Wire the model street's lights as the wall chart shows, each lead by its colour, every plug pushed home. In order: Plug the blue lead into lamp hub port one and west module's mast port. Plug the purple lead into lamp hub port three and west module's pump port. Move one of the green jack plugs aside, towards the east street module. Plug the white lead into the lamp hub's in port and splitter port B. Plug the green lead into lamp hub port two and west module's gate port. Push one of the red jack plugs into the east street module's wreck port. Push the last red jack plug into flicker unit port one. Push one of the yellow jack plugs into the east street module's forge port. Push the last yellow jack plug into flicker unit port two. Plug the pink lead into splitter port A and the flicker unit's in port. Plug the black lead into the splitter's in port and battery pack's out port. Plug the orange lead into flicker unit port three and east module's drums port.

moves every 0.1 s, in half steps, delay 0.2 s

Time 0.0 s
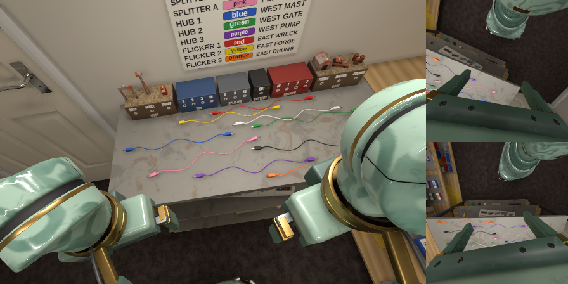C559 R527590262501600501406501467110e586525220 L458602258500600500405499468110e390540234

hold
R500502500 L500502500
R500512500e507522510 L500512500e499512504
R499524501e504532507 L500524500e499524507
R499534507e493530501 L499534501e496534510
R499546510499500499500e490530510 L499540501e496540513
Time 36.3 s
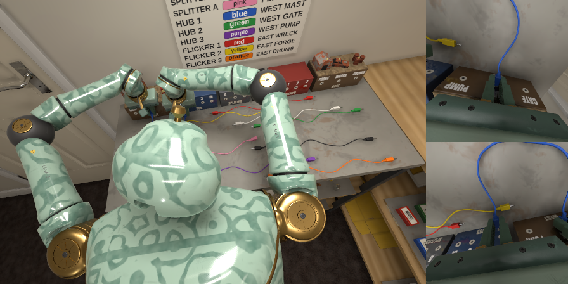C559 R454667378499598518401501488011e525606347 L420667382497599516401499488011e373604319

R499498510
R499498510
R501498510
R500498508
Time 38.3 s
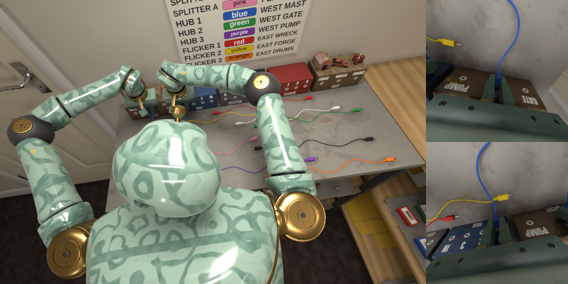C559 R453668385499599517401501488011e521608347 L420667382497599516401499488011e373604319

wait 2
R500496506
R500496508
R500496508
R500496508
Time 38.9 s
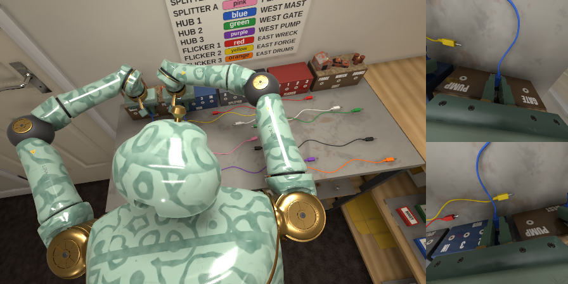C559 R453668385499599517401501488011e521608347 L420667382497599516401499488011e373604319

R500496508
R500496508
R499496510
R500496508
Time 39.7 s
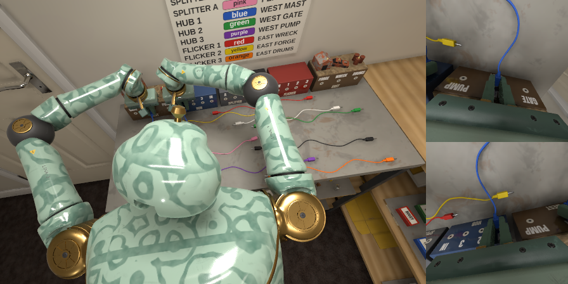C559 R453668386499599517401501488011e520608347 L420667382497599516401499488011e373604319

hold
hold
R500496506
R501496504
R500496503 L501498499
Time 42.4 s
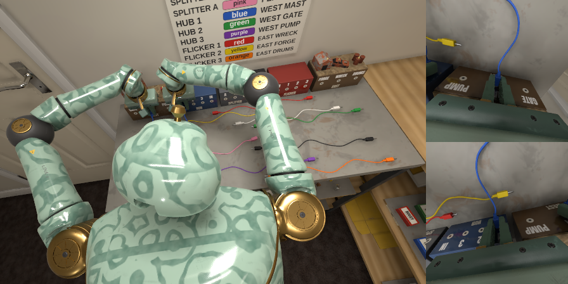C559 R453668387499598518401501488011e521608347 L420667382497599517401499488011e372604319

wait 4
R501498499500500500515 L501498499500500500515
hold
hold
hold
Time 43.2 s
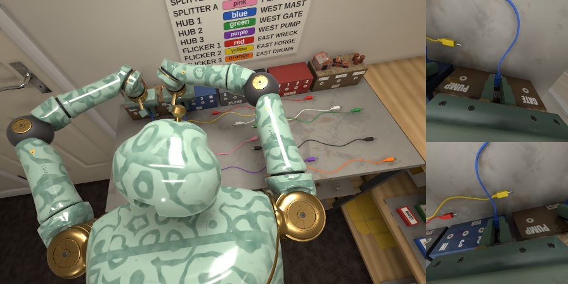C559 R453668387499598518401501488026e521608347 L420667382497599516401499488026e372604319

R500496497 L500496497
R501488496 L501488496
R500478494 L500478494
R501470490 L501472490
R500468486 L502468487
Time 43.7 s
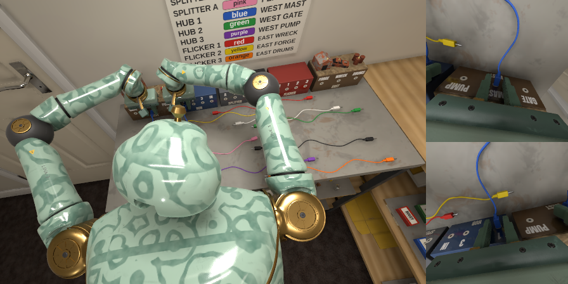C559 R453666386499598518401501488026e521606347 L420665381497599516401499488026e372602319

R503468483 L502468484
R503470480 L502470482
R503478483 L502478482
R503484486 L502484484
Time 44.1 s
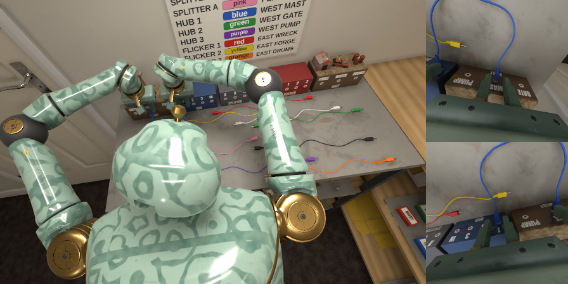C559 R454661384499598518401501488026e522603346 L420660379497599517401499488026e372600317

R500492492
hold
hold
R501498499 L500498497
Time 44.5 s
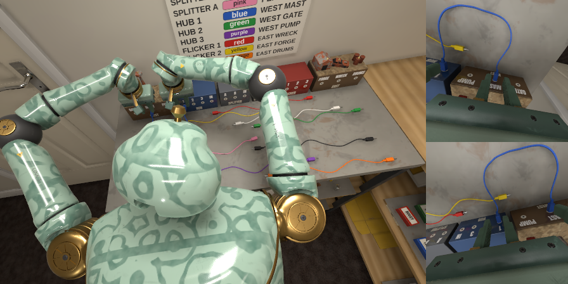C559 R454657381499598518401501488026e523601345 L420656376497599517401499488026e371598315

hold
hold
hold
R510496485 L506494486
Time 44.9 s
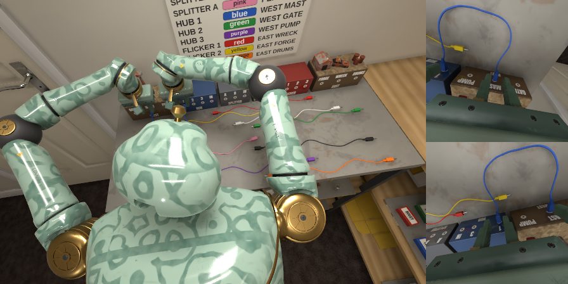C559 R454657381499598518401501488026e523601345 L420656376497599516401499488026e371598315

R520492469 L512492469
R540490461500504500500 L520490458500496500500
R557492455500510500500 L527492454499490499500
R571496453500518500500 L533496451499482499500
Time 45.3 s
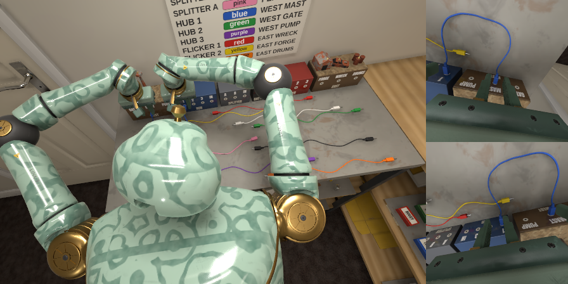C559 R459656376499598518401501489026e529599345 L423655371497599517401499487026e370596314

R580498453497524500500 L536496448500476500500
R584498454497526500500 L537496449500474500500
R585498455499528499500 L539498454500474500500
R587500457499528499500 L539500454499474501500
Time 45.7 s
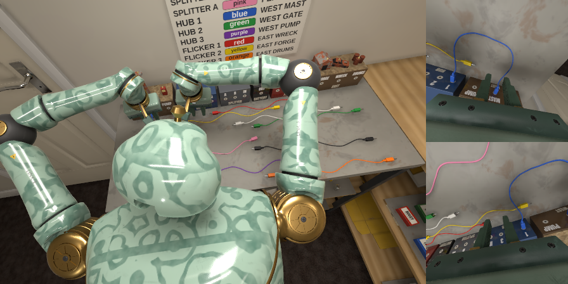C559 R475656366501598518400500504026e546597343 L430654360495599516404500471026e371594314

R585502458499528499500 L540500455499474501500
R588502458499530499500 L540500455499472499500
R587502460499532499500 L539500456499470499500
R587504460499532499500 L539502456500470500500
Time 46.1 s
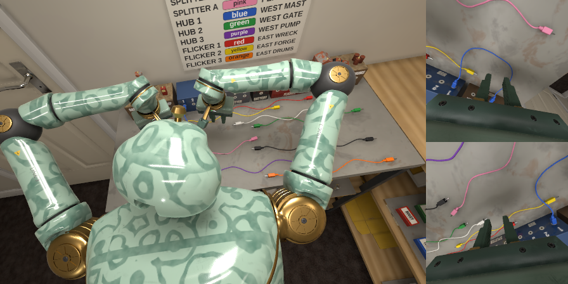C559 R491656359504598518403500523026e559597339 L438655352491599515411499454026e375592316

R587504463499532499500 L539504456500468500500
R589504463499534499500 L539506456500468500500
R587504463499536499500 L537506458500468500500
R584504463499536499500 L539506459500466500500
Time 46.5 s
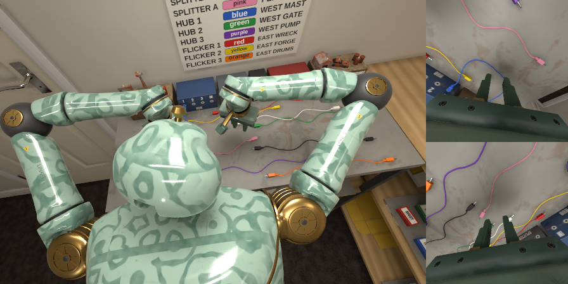C559 R510657351508598516411500545026e576599330 L446655343489599512425499434026e381591319

R582504464499534499500 L537506461499466499500
R581506465499534499500 L536506462499466499500
R578508465499536499500 L534508464500466500500
R574508467499536499500 L534510464500466500500
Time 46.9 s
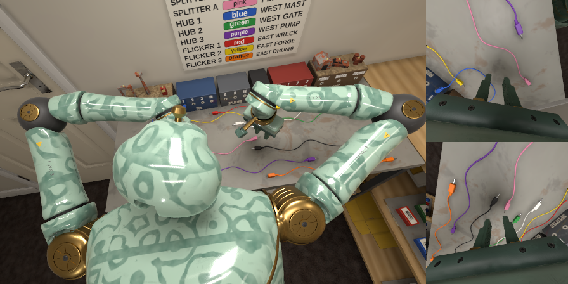C559 R531658342512598513427500569026e594605315 L455657333486599508447499415026e392592323

R571508469499536499500 L531510463500468500500
R568510469499536499500 L529510466500468500500
R564510471499534499500 L530508468500466500500
R564512471499536499500 L529510469499466499500
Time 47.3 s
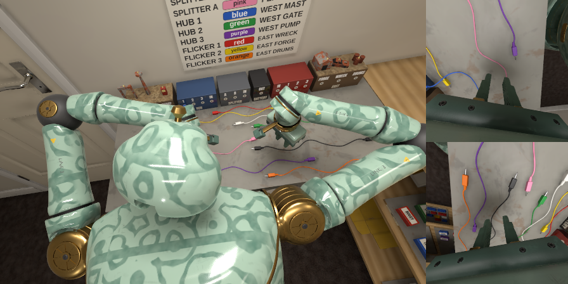C559 R546660336515599509448500586026e604615300 L462660326484599505469499405026e400594326

R561516474499536499500 L526514469499466499500
R554518475499534499500 L524518471500466500500
R550518476499534499500 L524520473500468500500
R545522481499530499500e507532453 L520524478500472500500
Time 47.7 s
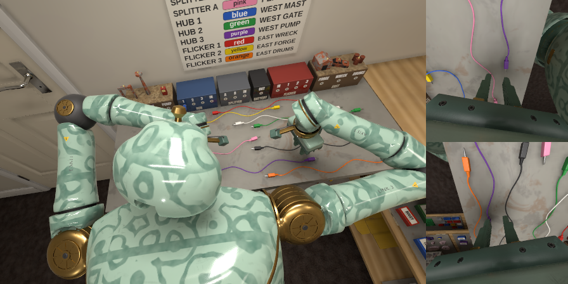C559 R558663331516599505469501595026e608624291 L468662320483599501492499400026e405597328

R537526483499522499500 L513524482500480500500
R526526489499512499500 L504524487500490500500
R516522496e503506480 L501524493
R506512500 L500514497
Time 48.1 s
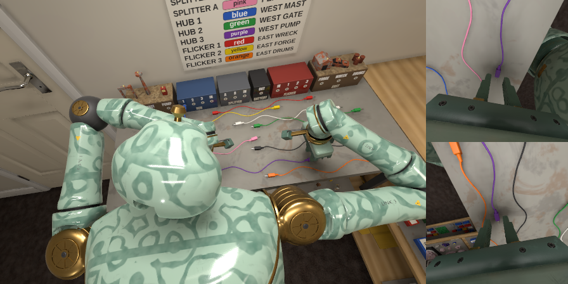C559 R567668327517599501488501599026e610632280 L472667316483598497511499401026e411601330

hold
hold
hold
hold
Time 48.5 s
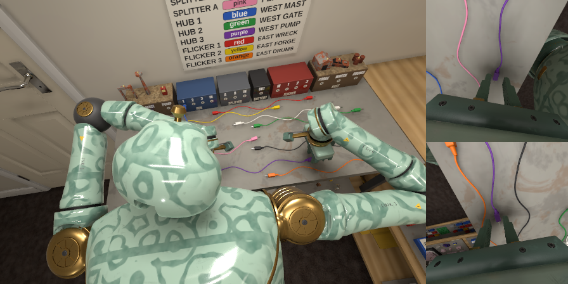C559 R568671327517599500488502599026e610633277 L472670315483599497511499401026e411604331

hold
hold
L497500500
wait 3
R501502499 L500502500500498500500
R501508499500500503500 L499506499
